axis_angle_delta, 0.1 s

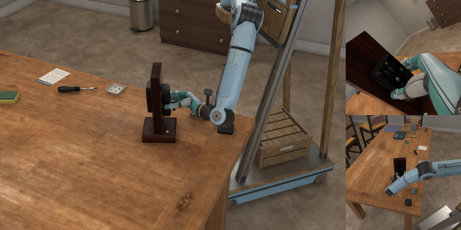R 673 341 167, 91 -37 -17, -37 -93 2, 61, tips 18 14 128, 24 90 128, 0 90 132, -13 107 122, -28 104 102. Camera 1040 1541 1069, -24 -75 -61, -95 32 -2

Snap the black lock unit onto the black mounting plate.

position: 0.5 -0.1 -0.7; rotation: 0.46 0.83 0.32 1.6; gripper: 4.7; thumb: 0.3 4.8 -1.2; index: -0.1 -2.8 -0.2; middle: 0.1 -1.9 -0.2; ring: 0.0 0.0 0.0
